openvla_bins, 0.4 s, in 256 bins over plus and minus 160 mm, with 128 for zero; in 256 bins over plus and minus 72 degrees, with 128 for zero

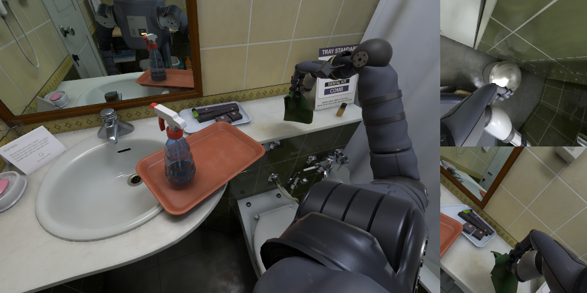R 241 -179 618, -14 49 86, -44 -81 39, 1, tips 14 34 124, 21 49 125, 4 50 126, -13 47 122, -27 49 109. L -321 656 472, 3 -52 85, 48 -74 -47, 96, tips 15 12 123, 21 -106 124, 4 -106 125, -13 -107 122, -28 -104 102. Base. Head -44 43. Camera 1285, 0 -73 -68

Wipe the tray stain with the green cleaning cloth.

51 137 108 115 109 104 0 128 128 128 128 128 128 128 128 128 128 128 128 128 128 128 128 128 128 128 128 128 255 128 128 128 128 128 128 128 128 128 128 128 128 128 128 128 128 128 128 128 128
